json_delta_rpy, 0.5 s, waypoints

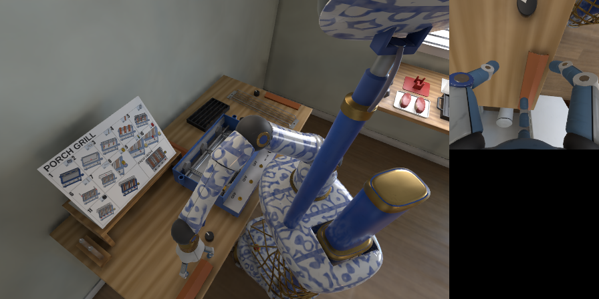R -45 506 100, -1 -2 -100, -94 -34 2, 93, tips 0 -55 147, 47 27 147, -47 27 147. Base. Camera -313 508 1020, 59 -22 -77, -32 -95 3

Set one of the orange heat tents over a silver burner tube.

{"arm": {"position": {"x": -94.4, "y": 35.3, "z": -49.9}, "rotation": {"roll": 0.9, "pitch": -1.5, "yaw": 20.1}, "thumb": {"thumb_x": 0.0, "thumb_y": -0.2, "thumb_z": 0.0}, "index": {"index_x": -0.3, "index_y": -0.5, "index_z": 0.0}, "middle": {"middle_x": -0.3, "middle_y": 0.2, "middle_z": 0.0}}, "base": {"forward": 0.0, "left": -0.1, "turn_left": 0.0}}
